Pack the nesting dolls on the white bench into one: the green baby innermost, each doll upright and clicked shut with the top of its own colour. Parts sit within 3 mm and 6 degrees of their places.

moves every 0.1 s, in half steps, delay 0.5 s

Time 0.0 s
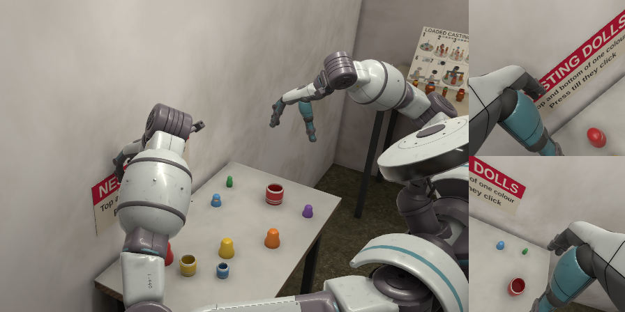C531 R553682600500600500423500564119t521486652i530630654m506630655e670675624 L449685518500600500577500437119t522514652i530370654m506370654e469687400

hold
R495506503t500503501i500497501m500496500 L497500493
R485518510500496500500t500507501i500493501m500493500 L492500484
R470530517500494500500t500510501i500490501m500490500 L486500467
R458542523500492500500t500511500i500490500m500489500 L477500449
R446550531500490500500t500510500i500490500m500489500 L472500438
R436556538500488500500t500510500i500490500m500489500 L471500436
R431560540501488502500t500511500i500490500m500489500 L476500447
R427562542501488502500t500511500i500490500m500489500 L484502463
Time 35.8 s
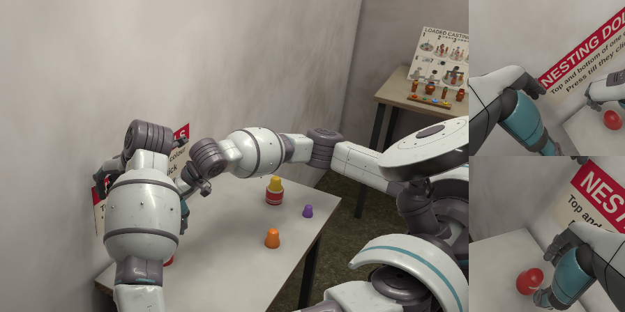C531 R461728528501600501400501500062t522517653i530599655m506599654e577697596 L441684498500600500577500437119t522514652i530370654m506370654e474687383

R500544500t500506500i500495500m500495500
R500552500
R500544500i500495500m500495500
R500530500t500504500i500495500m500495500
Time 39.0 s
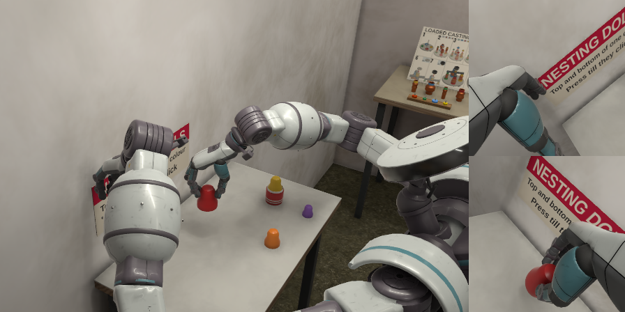C531 R491712557499600500401499514037t521527653i530584654m505585654e609690616 L441684498500600500577500437119t522514652i530370654m506370654e474687383

R579500575499508498500
R579502575499508498500
R581506574502508499500
R578510573502510499500e607494497
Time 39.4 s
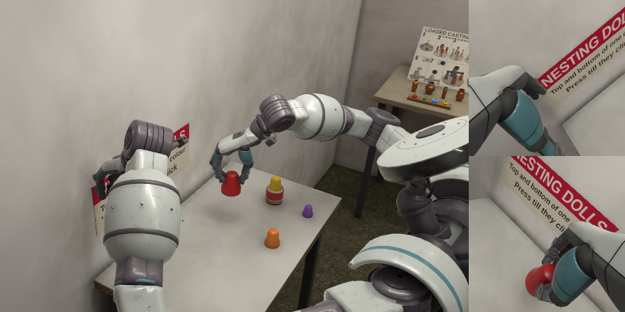C531 R509709572499600500402499521037t521527653i530584654m505585654e630690623 L441684498500600500577500437119t522514652i530370654m506370654e474687383

R572512565499508498500
R560516555499506498500
R542522540500506500500
R525522524
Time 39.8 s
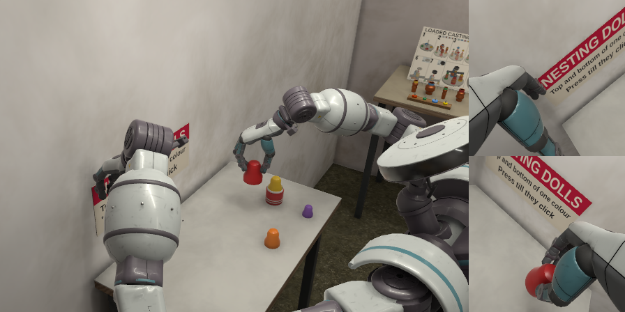C531 R526709588500600500404500526037t521527653i530584654m505585654e652690625 L441684498500600500577500437119t522514652i530370654m506370654e474687383

R510516511501502497500
hold
hold
hold
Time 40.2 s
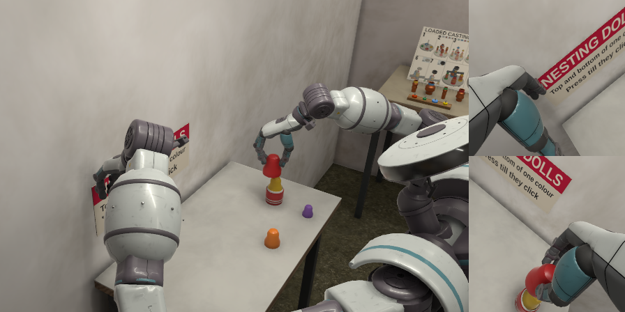C531 R542712603500600500405500532037t521527653i530584654m505585654e673690624 L441684498500600500577500437119t522514652i530370654m506370654e474687382

R502514499498500501500t501515497
R501530497496500502500
R502536499
R502536499
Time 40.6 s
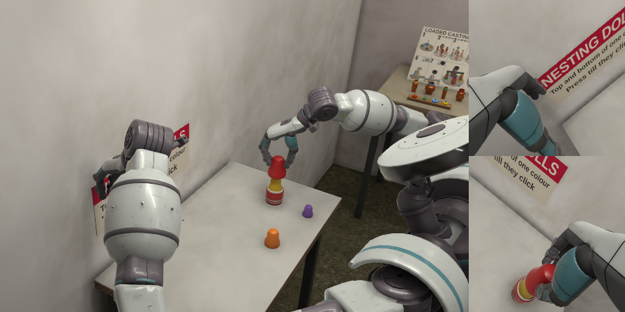C531 R545715606500600500406500534037t521527653i530584654m505585654e677691623 L441684498500600500577500437119t522514652i530370654m506370654e474687382

R502536499
R500534500
R500526500
R500516500
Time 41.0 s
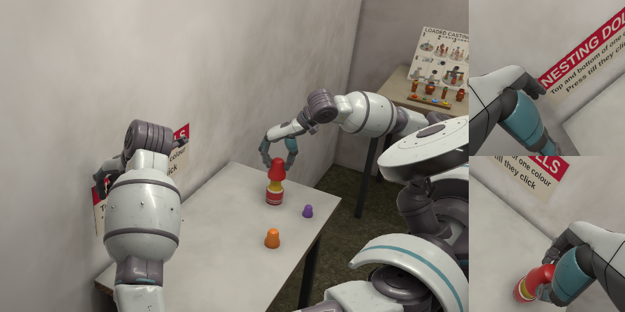C531 R545718606500600499406500534037t521527653i530584654m505585654e678692623 L441684498500600500577500437119t522514652i530370654m506370654e474687383

R500512500
R500510500
R500510500
R500510500
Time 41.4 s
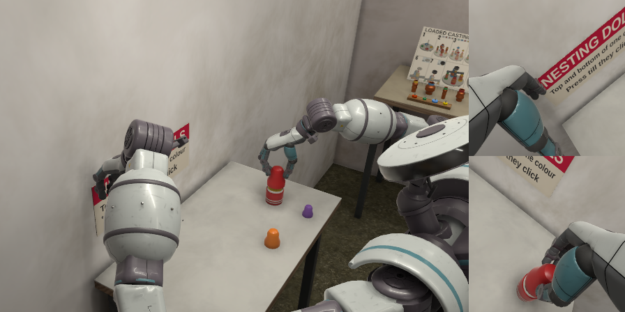C531 R545726606500600499406500534037t521527653i530584654m505585654e680694622 L441684498500600500577500437119t522514652i530370654m506370654e474687382

R499512498
R500514500
R500518500
R501522502
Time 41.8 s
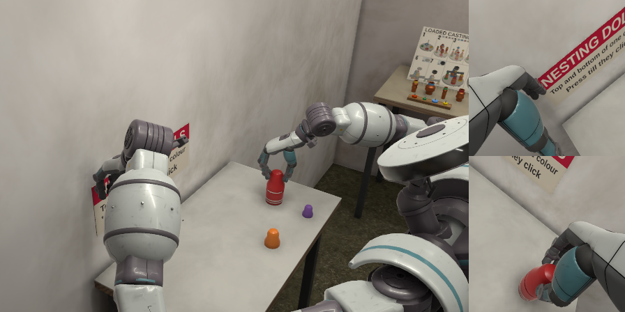C531 R545729606500600499406500534037t521527653i530584654m505585654e680695622 L441684498500600500577500437119t522514652i530370654m506370654e474687382

hold
hold
hold
R500506500
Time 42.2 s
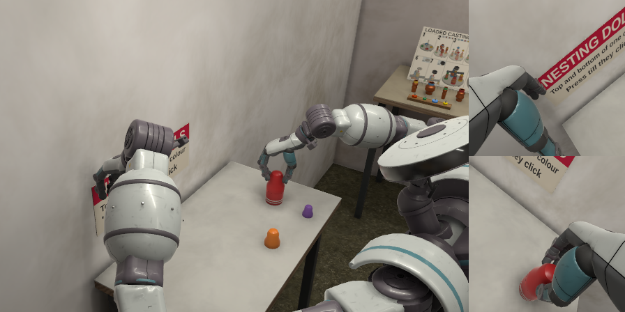C531 R545730605499600499406500534037t521527653i530584654m505585654e681696622 L441684498500600500577500437119t522514652i530370654m506370654e474687382

R500492500e501490502
R500486500
R500480500
R500484500
R500490500
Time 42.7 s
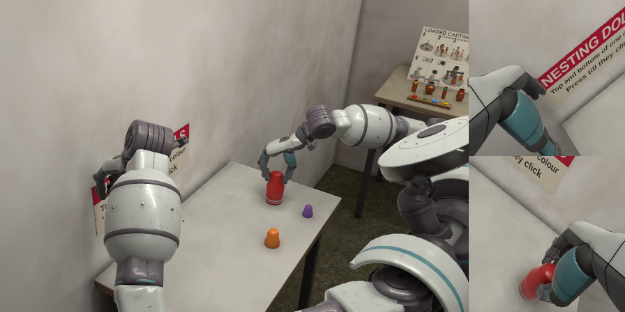C531 R545730605499600499406499534037t521528653i530584654m505585653e681696622 L441684498500600500577500437119t522514652i530370654m506370654e474687382

hold
hold
R500506500
R500514500
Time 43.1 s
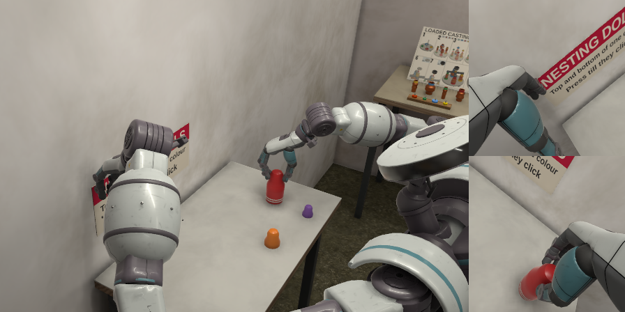C531 R545728605500600499406500534037t521527653i530585654m505585654e680695622 L441685498500600500577500437119t522514652i530370654m506370654e474687383

hold
hold
hold
R500502500t501511498i500492498m501497499
